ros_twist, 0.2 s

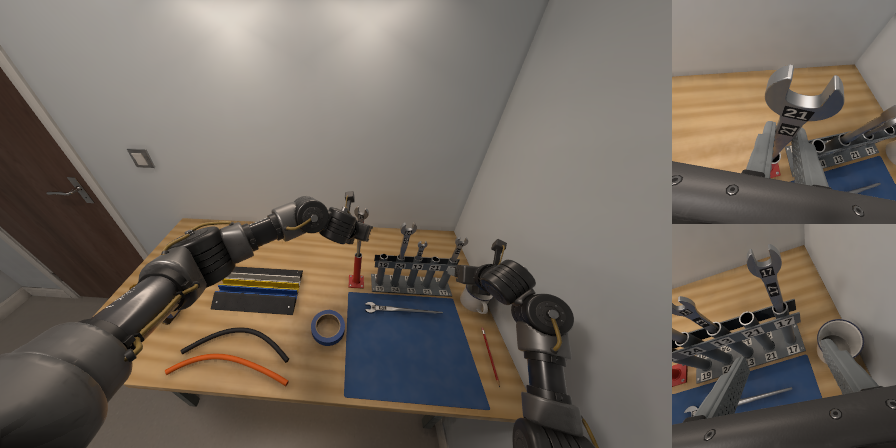R 652 -309 214, 70 -2 -71, -3 -100 0, 80. L 734 20 276, 72 -25 -65, -33 -94 0, 20. Base. Camera 135 12 789, 76 11 -64, 14 -99 0

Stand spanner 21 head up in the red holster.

right_twist: {linear: {x: 0.000, y: 0.000, z: 0.000}, angular: {x: 0.00, y: 0.00, z: 0.00}}
right_gripper: {position: 0.080}
left_twist: {linear: {x: 0.001, y: -0.001, z: -0.186}, angular: {x: 0.00, y: 0.00, z: 0.00}}
left_gripper: {position: 0.000}
cmd_vel: {linear: {x: 0.000, y: 0.000}, angular: {z: 0.00}}
